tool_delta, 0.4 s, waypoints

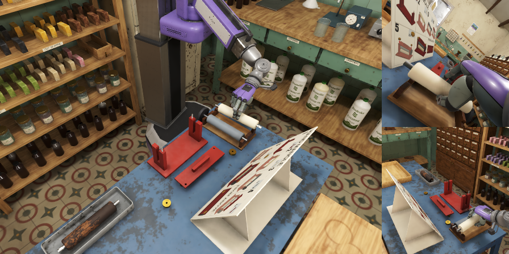R 217 760 807, -27 89 -35, -54 -45 -71, 34, tips 15 22 122, 24 70 123, 7 71 123, -8 29 71, -16 30 61. Base. Camera 852, 1 72 69, 100 -2 0

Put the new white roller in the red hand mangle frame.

R526590472502521459485t504533487i498482496m499483494r500499495l501500498 B500500500
